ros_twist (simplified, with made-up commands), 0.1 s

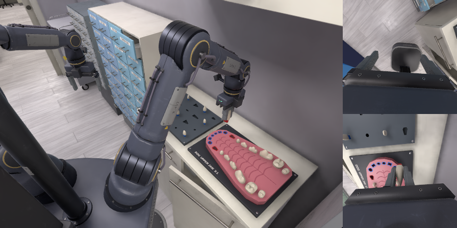R 379 -496 886, 0 0 -100, 67 -74 0, 18. L 456 133 955, 0 0 -100, 0 -100 0, 110. Base. Camera -257 -352 1454, 74 11 -66, 11 -99 -4

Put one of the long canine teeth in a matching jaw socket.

right_twist: {linear: {x: -0.147, y: -0.077, z: -0.051}, angular: {x: 0.00, y: 0.00, z: 0.00}}
right_gripper: {position: 0.000}
left_twist: {linear: {x: 0.000, y: 0.000, z: 0.000}, angular: {x: 0.00, y: 0.00, z: 0.00}}
left_gripper: {position: 0.110}
cmd_vel: {linear: {x: 0.000, y: 0.000}, angular: {z: 0.00}}
